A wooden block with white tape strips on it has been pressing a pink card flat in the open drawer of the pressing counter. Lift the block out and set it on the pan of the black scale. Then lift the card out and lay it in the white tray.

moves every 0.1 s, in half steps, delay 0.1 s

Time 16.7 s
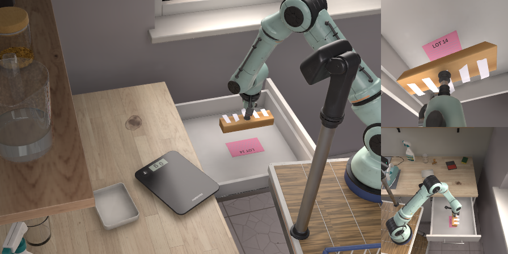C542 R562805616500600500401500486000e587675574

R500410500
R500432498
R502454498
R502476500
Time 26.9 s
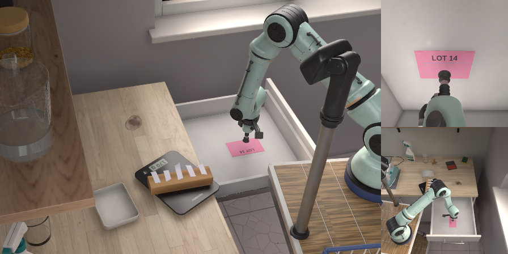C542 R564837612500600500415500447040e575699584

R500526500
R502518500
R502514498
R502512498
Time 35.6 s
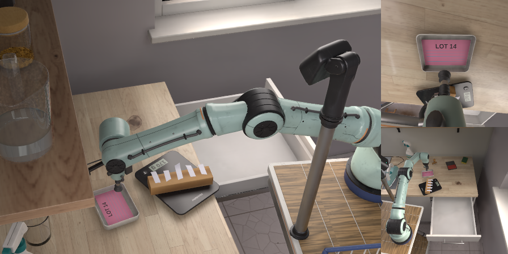C542 R464781505500600500433500575040e554705502

R528446508
R521464503
R513480501
hold
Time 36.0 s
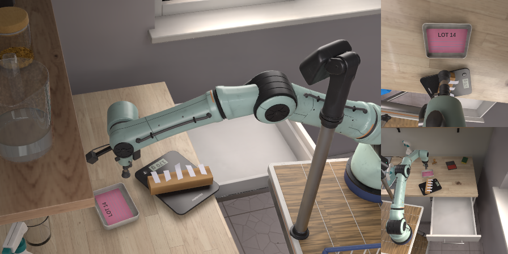C542 R468773506500600500433500575040e559696502

hold
hold
hold
hold
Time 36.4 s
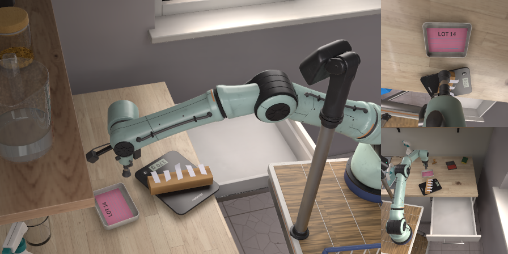C542 R468773506500600500433500575040e558696502

hold
hold
hold
hold
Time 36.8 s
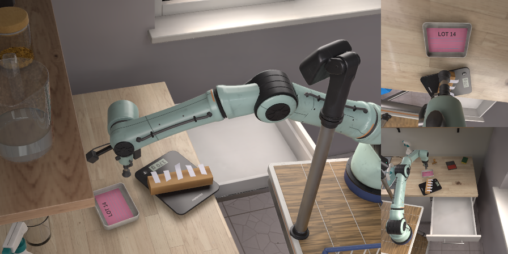C542 R468773506500600500433500575040e558697502

done
